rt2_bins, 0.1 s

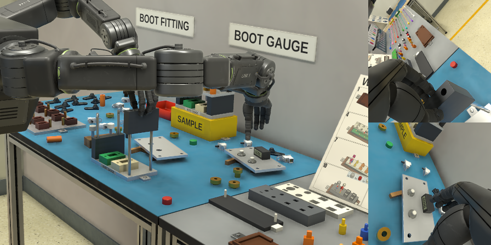R 632 -251 124, 0 1 -100, 72 69 1, 81, tips 13 -10 103, 18 89 104, 3 90 105, -11 90 102, -24 88 86. L 385 -122 175, 9 1 -100, -7 100 0, 16, tips 12 -23 104, 17 -51 106, 3 -52 105, -10 -51 102, -23 -47 92. Base. Camera -338 -1383 549, 54 80 -27, 83 -55 4

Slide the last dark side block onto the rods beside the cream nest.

0 128 128 128 128 128 128 0 128 128 128 128 128 128 128 128 128 128 128 128 128 128 128 128 129 123 128 128 128 253 128 128 128 128 128 128 128 128 128 128 128 128 128 128 128 128 128 128
